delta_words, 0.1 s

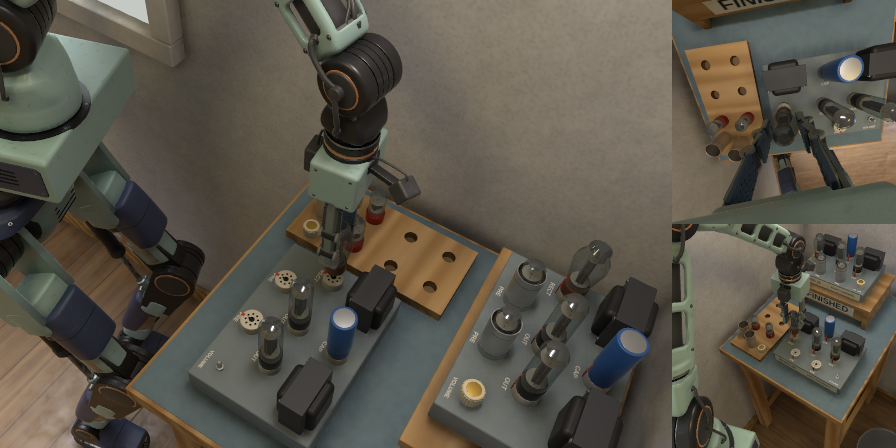R 61 684 525, 1 100 0, -41 0 -91, 41. Base. Camera 833, 7 78 63, 100 -8 0

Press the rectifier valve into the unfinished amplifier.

R down 12 tipaway 0 close 9 B500500500
